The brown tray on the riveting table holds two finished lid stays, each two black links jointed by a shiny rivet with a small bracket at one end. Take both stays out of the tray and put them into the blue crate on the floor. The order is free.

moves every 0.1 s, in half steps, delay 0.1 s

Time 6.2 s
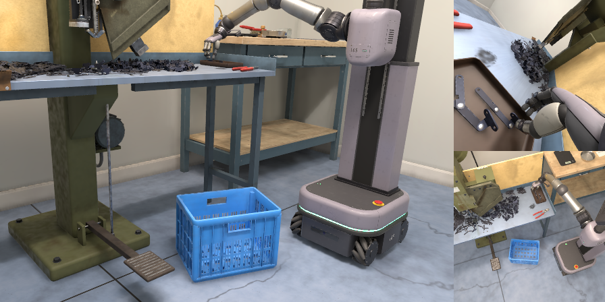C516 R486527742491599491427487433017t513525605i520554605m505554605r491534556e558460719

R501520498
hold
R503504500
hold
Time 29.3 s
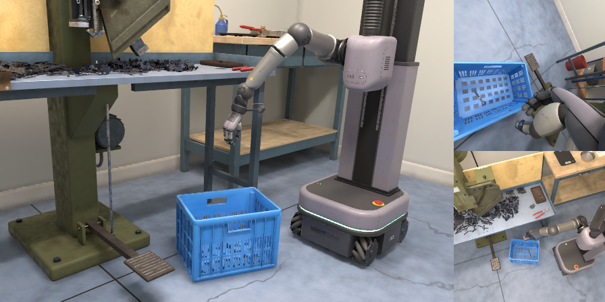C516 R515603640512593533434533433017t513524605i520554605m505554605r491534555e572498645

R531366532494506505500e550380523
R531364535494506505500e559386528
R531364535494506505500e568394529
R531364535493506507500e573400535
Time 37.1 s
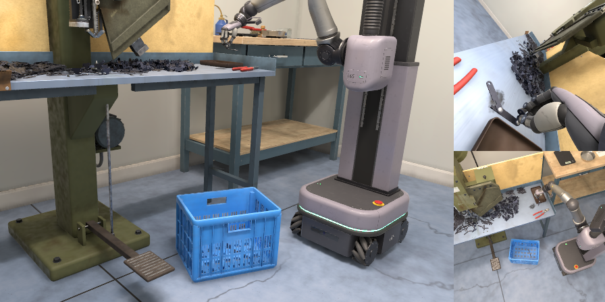C516 R505512716486599500414488450000t513534604i520544605m505544605r491535548e587450689

R537488356504490495500i498495498r500501499
R537488356504488495500
R535494355504488495500
R534502357504488495500
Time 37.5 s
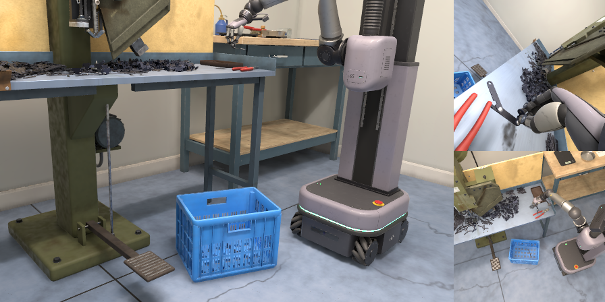C516 R511509690489599502418492444000t513534604i519544605m505544605r491536547e596450673

R531516357504488495500e548516441
R527530359505486494500e542506469
R523550366505486494500e529500487
R518566375505486494500e510500497
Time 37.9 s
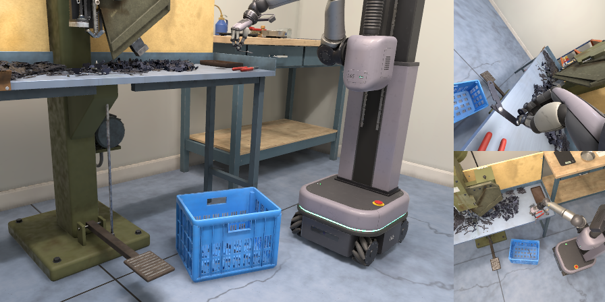C516 R516512669492600504421496439000t512534604i519544605m505544605r491536547e605453662

R513586386504486495500e487506493
R506602399504486495500e464508501
R499616416504486495500e444514502
R494626429505486494500e430524499
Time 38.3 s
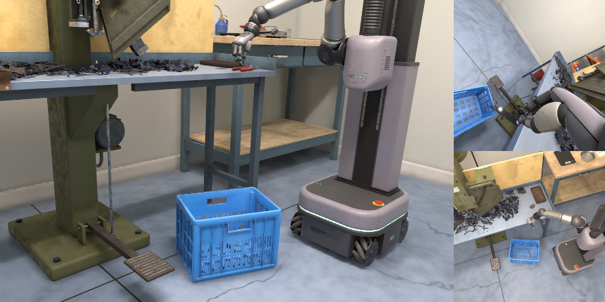C516 R518527648495600507427501432000t512534604i519544605m505544605r491536547e604453660

R491632444504486495500
R489636453504486495500
R486638458504486495500
R486638461504488495500
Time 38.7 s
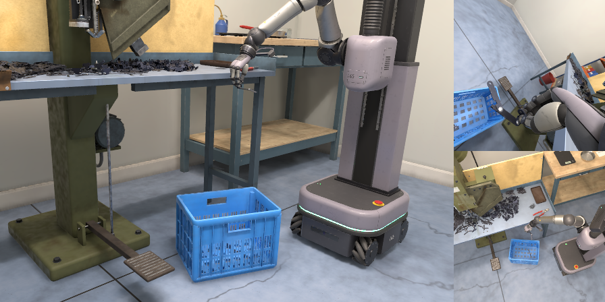C516 R516549639498600509432505426000t512534604i519544605m505544605r491536547e592458660

R486640461504488495500
R486640461504490495500
R487638463505490496500
R486634465504490498500e433600484
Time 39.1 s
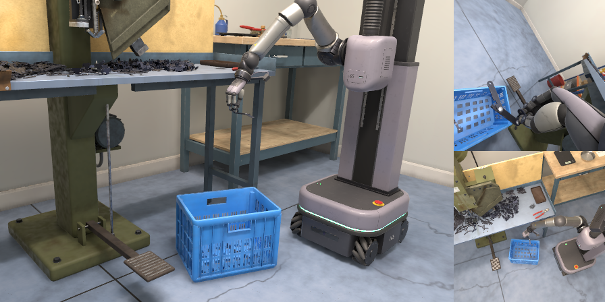C516 R514573632500599511438509422000t512534604i519544605m505544605r491536547e577471657

R489622470502492497500e444596489
R490610476501492498500
R494592481
R495574486500496500500
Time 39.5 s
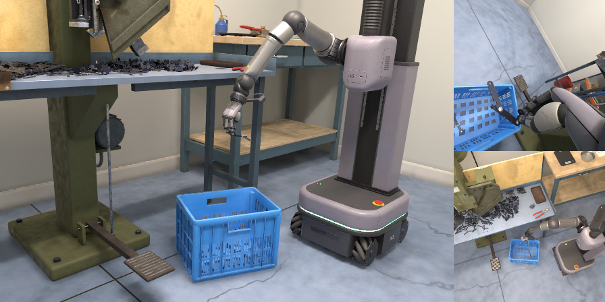C516 R512593628502599513442512419000t512534604i519544605m505544605r491536547e567487654

R499552492
R499534494
R501518498
R501508498
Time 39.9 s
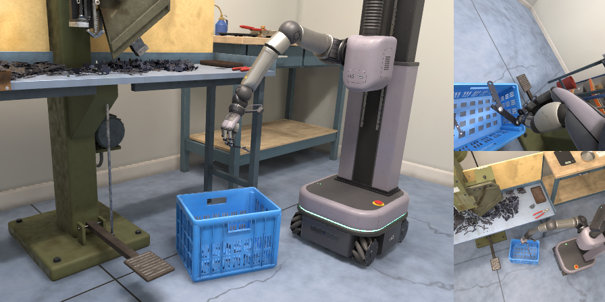C516 R511602626502599513443512419000t512534604i519544605m505544605r491536547e564496654

hold
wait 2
R503500500
R503504500e501506498
R503514500e501516498
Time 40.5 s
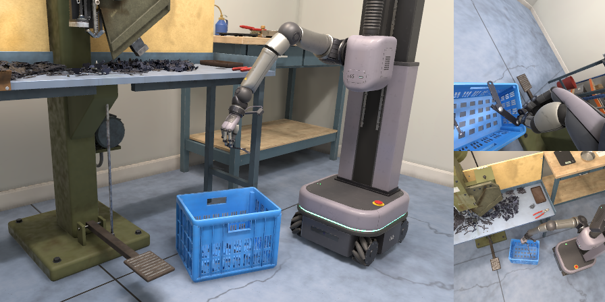C516 R511603626502599513443512419000t512534604i519544605m505544605r491536547e564497654

R502524501e501526498
R502534501e500536500
R500544500e500546500
R500554500e499554502
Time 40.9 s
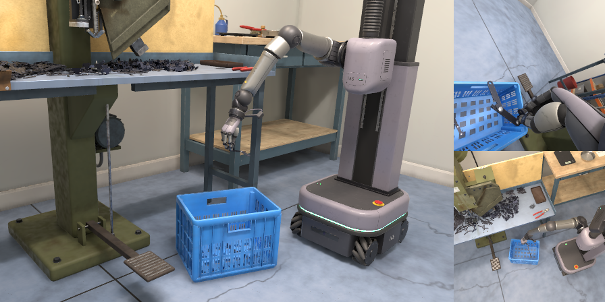C516 R511607626502599513443512419000t512534604i519544605m505544605r491536547e564501653

R501562498e497562500
R503558500e497560500
R503556500e500558500
R502556501e500558500
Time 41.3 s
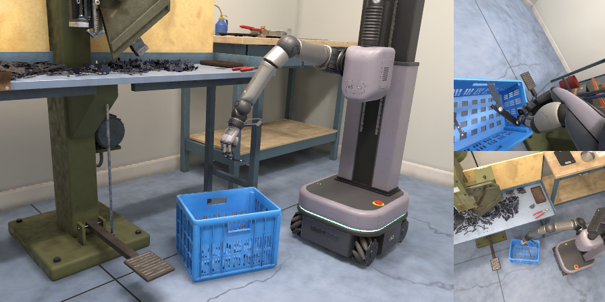C516 R511617626502599513443512419000t512534604i519544605m505544605r491536547e564510653

R500556500e500558500
R500552500e500554500
R500548500e500550500
R502546501t500510496e500548500
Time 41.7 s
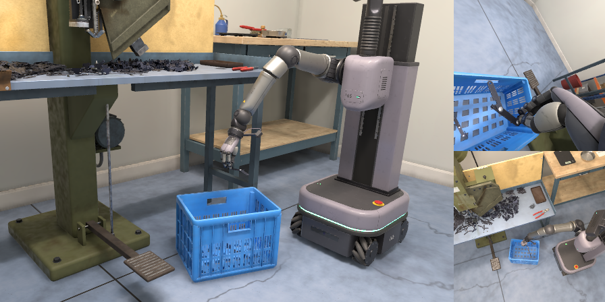C516 R511625626502599513443512419000t512534604i519544605m505544605r491536547e564520653

R502546501e500548500
R503548500e500550500
R501548498e500550500
R501544498e500548500
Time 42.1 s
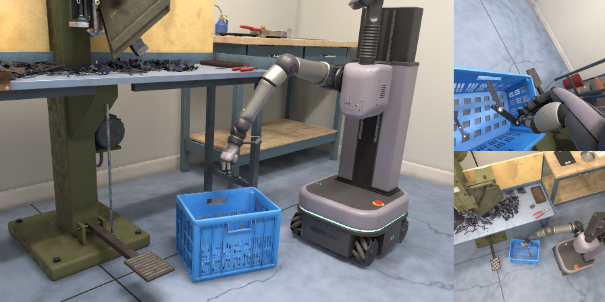C516 R511634626502599513443512419000t512534604i519544605m505544605r491536547e564528653

R500544500e500548500
R502546501e500548500
R502548501e500550500
R503548500e500550500
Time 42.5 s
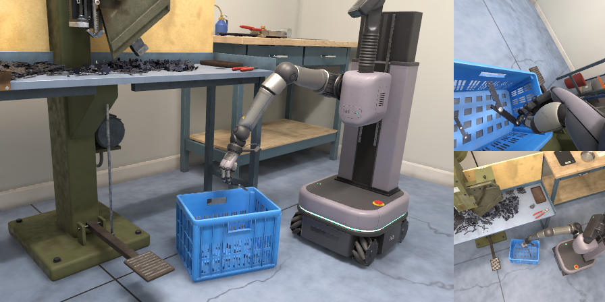C516 R511642626502599513443512419000t512534604i519544605m505544605r491536547e564536653

R501552498e500554500
R501550498e500552500
R500548500e500552500
R500548500e500552500
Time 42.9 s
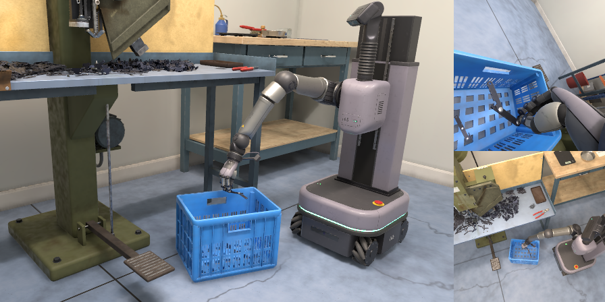C516 R511651626502599513443512419000t512534604i519544605m505544605r491536547e564545653

R500550500e500552500
R500548500e500550500
R502548501e500550500
R502548501e500550500
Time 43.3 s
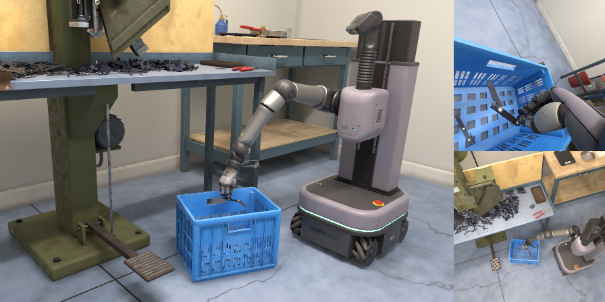C516 R511659626502599513443512419000t512534604i519544605m505544605r491536547e564553653

R502548501e500550500
R501548498e500550500
R501548498e500550500
R501548498e500550500
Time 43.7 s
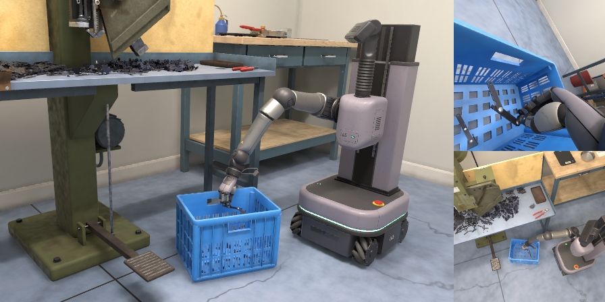C516 R511667626502599513443512419000t512534604i519544605m505544605r491536547e564561653

R500546500e500548500
R500540500e502544501
R500532500e503536500
R500520500e503526500
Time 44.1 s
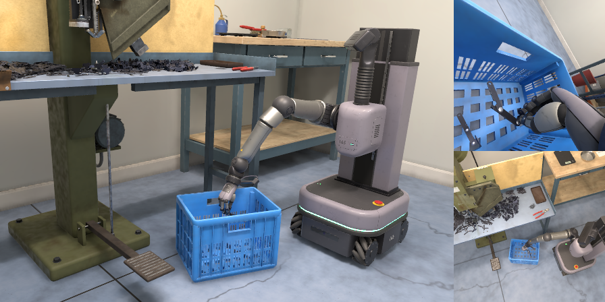C516 R511675626502599513443512419000t512534604i519544605m505544605r491536547e564569653

R500510500e503514500
Re500508500
hold
hold
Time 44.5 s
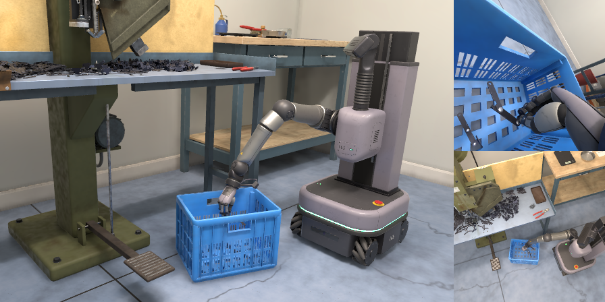C516 R511678626502599513443512419000t512534604i519544605m505544605r491536547e564573653

R502508501
R502522501502500501500
R502540501
R501558498
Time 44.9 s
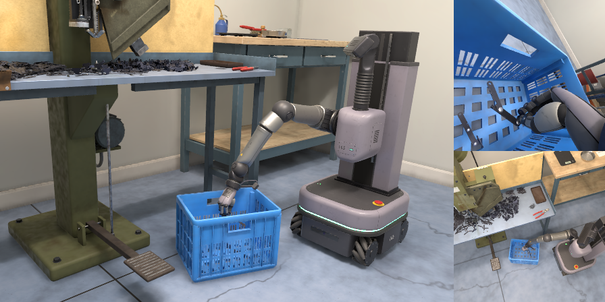C516 R511680626501599514443512419000t512534604i519544605m505544605r491536547e564574653

R500578500
R500594500502500501500
R502602501
R500600500
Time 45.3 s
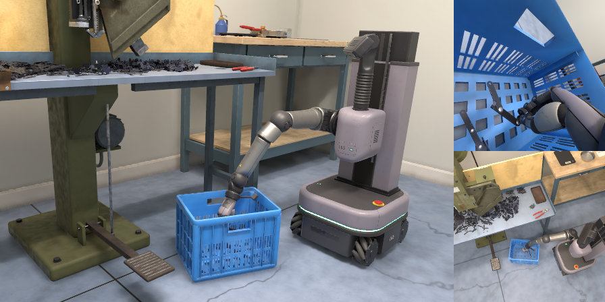C516 R511691626501599514443512419000t512534604i519544605m505544605r491536547e562584653

R500590500
R500582500
R500570500
R500560500
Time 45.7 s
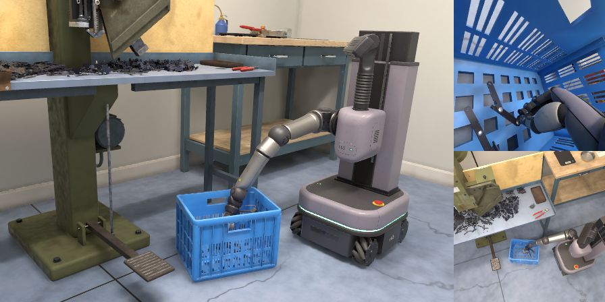C516 R511709626501599515443513419000t512534604i519544605m505544605r491536547e562600655

R500548500
R500540500
R500528500
R501520498
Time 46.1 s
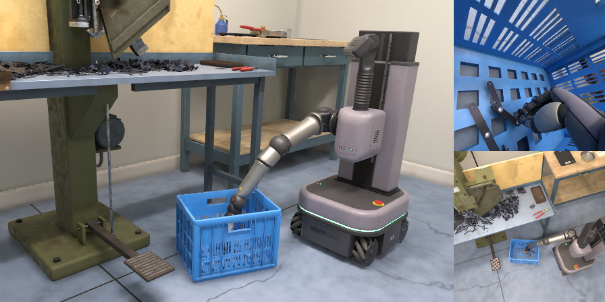C516 R511717626501599515443513419000t512534604i519544605m505544605r491536547e564611657

hold
hold
hold
hold
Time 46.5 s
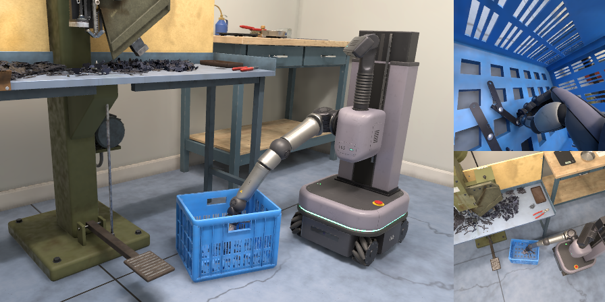C516 R512719626501599515443513419000t512534604i519544605m505544605r491536547e565614658

hold
hold
R497498500
hold
R498498503
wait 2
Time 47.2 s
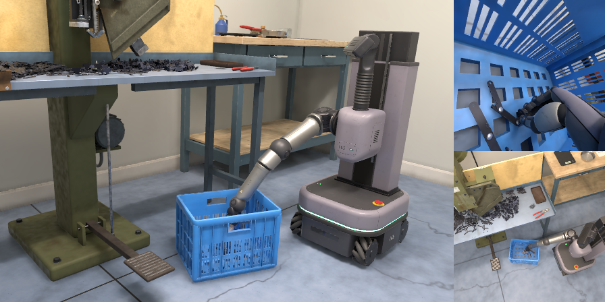C516 R511719626501599515443513419000t512534604i519544605m505544605r491536547e565615658

hold
R500496500t501508498m500497499
R500494500t500503499i500498499m500499499
R500492500t500499500i500501500m500501500
R500490500t500498500i500503500m500502500
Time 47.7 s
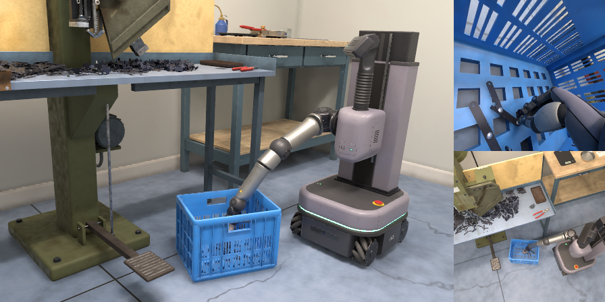C516 R511719627501599514443512419000t512534604i519544605m505544605r491536547e565614658

R500490500t500497500i500504500m500503500
R500486500t500496500i500505500m500504500
R500480500t500488500i500512500m500512500r500499504
R500470500t501488500i500513500m500513500
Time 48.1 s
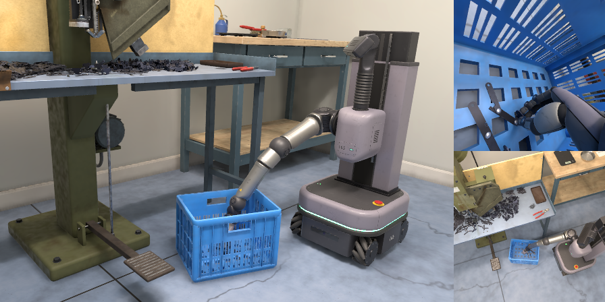C516 R511718627501599515443513419003t512531604i519547605m505547605r491536547e564613657

R500454500r500500505
R500434500m500505500r500499505
R500412500
R503394500r500499503
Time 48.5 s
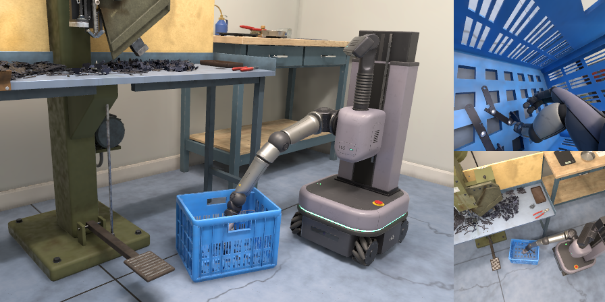C516 R511711627501599514443512419028t513519604i519560605m505560605r491535552e562605656

R503376500
R502362501
R502354501
R502350501
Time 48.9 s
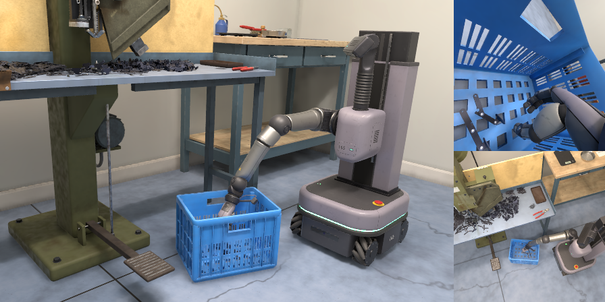C516 R511693626501599514443512419030t513518604i519561605m505560605r491534555e562585653

R502350501i501500500
R502352501
R502356501
R502364501
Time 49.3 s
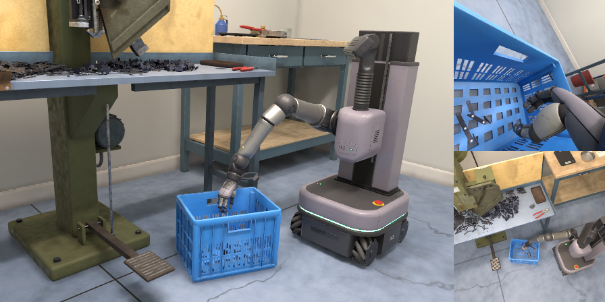C516 R511668626501599514443512419030t513518604i520561605m505560605r491534555e567564654

R502380501
R502400501
R500426500
R500448500
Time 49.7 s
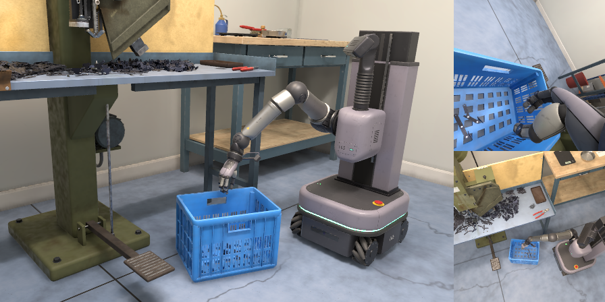C516 R511648626501599514443512419030t513518604i520561605m505560605r491534555e576552652

R500470500
hold
hold
hold
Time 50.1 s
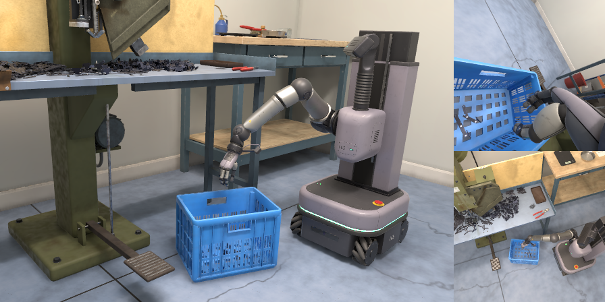C516 R511641627501599514443512419030t513518604i520561605m505560605r491534555e580550651

hold
hold
hold
hold
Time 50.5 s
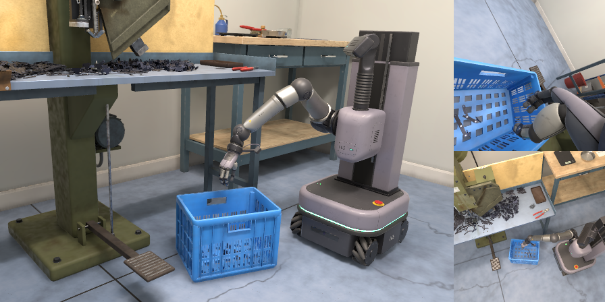C516 R511641627501599514443512419030t513518604i520561605m505560605r491534555e580550651

hold
hold
hold
hold
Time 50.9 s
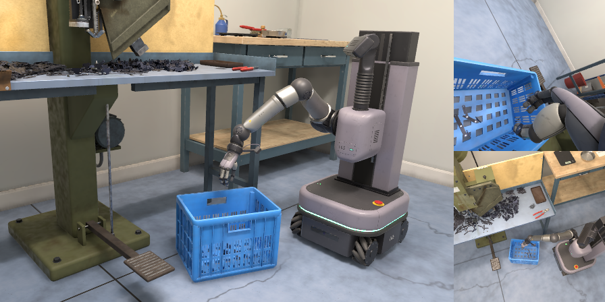C516 R511641627501599514443512419030t513518604i520561605m505560605r491534555e580550651

done
